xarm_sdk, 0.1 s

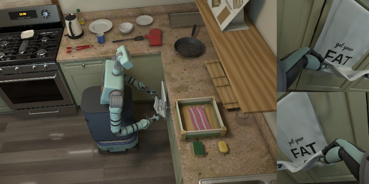R 445 -76 558, 23 90 -36, 97 -24 2, 0, tips 13 34 105, 18 41 105, 4 40 106. L 445 120 558, 24 -90 -36, -97 -25 -2, 0, tips 14 -35 105, 19 -44 106, 5 -40 105. Base. Camera 325 -1389 2421, -2 65 -76, 100 -5 -7
right.set_servo_cartesian([445.3, -75.8, 557.7, 177.3, -68.9, 78.5])
right.set_gripper_position(0)
right.move_thumb(12.8, 33.7, 105.3)
right.move_index(18.2, 41.5, 105.3)
right.move_middle(4.0, 39.7, 105.9)
left.set_servo_cartesian([445.4, 120.0, 558.4, -176.4, -68.9, -78.7])
left.set_gripper_position(0)
left.move_thumb(14.0, -35.0, 105.5)
left.move_index(19.1, -43.7, 106.0)
left.move_middle(4.7, -40.3, 105.4)
base.move(0.0, 0.0, 0.0)

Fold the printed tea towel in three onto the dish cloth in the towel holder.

right.set_servo_cartesian([445.2, -74.9, 577.3, 177.7, -68.8, 78.1])
right.set_gripper_position(4)
right.move_thumb(16.3, 61.2, 92.1)
right.move_index(15.8, 23.0, 96.5)
right.move_middle(4.2, 29.6, 99.7)
left.set_servo_cartesian([445.1, 119.6, 577.9, -176.7, -68.7, -78.4])
left.move_thumb(16.1, -62.5, 92.6)
left.move_index(15.4, -25.3, 97.2)
left.move_middle(4.2, -32.1, 100.8)
